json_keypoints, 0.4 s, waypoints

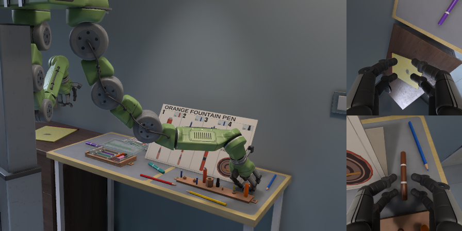R 610 -484 26, 57 3 -82, 6 -100 0, 28, tips 18 -22 147, 18 22 147, -18 22 147, -18 -22 147. L 391 484 218, 41 38 -83, -69 -46 -56, 28, tips 18 22 146, 18 -22 146, -18 -22 146, -18 22 146. Base. Camera -533 -1155 598, 70 67 -23, 70 -72 4
{"right": {"points": [541.7, -488.1, 124.1, 609.0, -460.1, 25.9, 611.8, -507.8, 25.8], "thumb": [18.4, -21.9, 146.7], "index": [18.4, 21.9, 146.6], "middle": [-18.4, 21.9, 146.6], "ring": [-18.4, -21.7, 146.6]}, "left": {"points": [341.1, 438.0, 316.7, 374.2, 472.8, 204.2, 407.2, 494.8, 230.8], "thumb": [18.4, 21.8, 146.2], "index": [18.4, -21.9, 146.2], "middle": [-18.4, -22.3, 146.3], "ring": [-18.4, 21.7, 146.1]}, "base": [0.0, 0.0, 0.000]}

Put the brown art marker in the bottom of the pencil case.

{"right": {"points": [541.8, -487.9, 122.3, 609.5, -467.5, 24.0, 611.4, -499.7, 23.9], "thumb": [18.4, -13.4, 146.7], "index": [18.4, 13.8, 146.6], "middle": [-18.4, 14.8, 146.7], "ring": [-18.4, -14.1, 146.6]}, "left": {"points": [341.2, 437.9, 316.8, 374.3, 472.8, 204.3, 407.3, 494.7, 230.9], "thumb": [18.4, 22.1, 146.2], "index": [18.4, -21.2, 146.1], "middle": [-18.4, -22.6, 146.4], "ring": [-18.4, 21.7, 146.8]}, "base": [0.0, 0.1, 0.000]}
